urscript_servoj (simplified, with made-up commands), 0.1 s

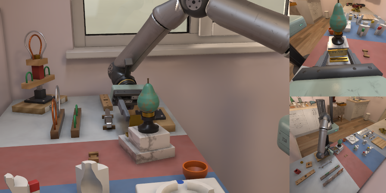R joints 29 60 -12 76 47 104 19, 512 -163 861, -16 90 -41, 97 22 9, 63. Torso joints 471. Base. Camera 633 744 1170, -15 -95 -27, -99 15 -1
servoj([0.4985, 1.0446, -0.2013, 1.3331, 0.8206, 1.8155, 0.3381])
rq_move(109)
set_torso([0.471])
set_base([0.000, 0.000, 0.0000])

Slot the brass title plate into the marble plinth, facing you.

servoj([0.5002, 1.0552, -0.2000, 1.3201, 0.8218, 1.8171, 0.3407])
rq_move(132)
